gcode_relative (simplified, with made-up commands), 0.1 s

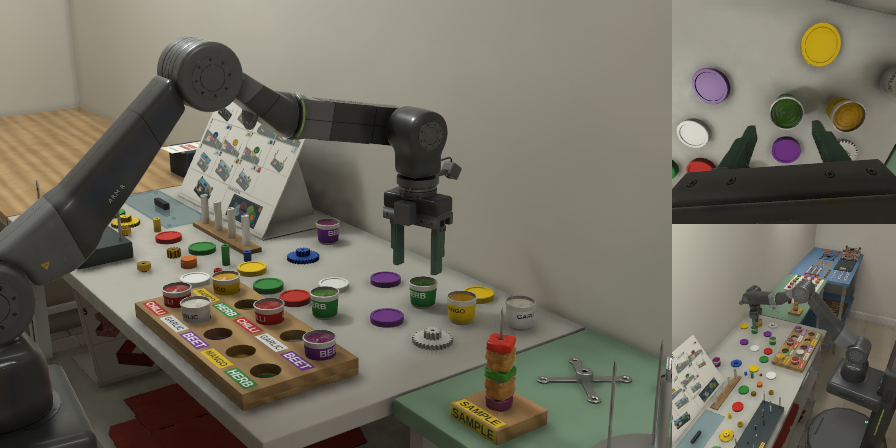R 745 -22 81, -1 0 -100, 37 -93 0, 68. Base. Camera -24 -1276 629, 42 85 -31, 89 -45 -2

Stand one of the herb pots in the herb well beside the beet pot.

G91 G1 X2.4 Y-0.2 Z-1.6
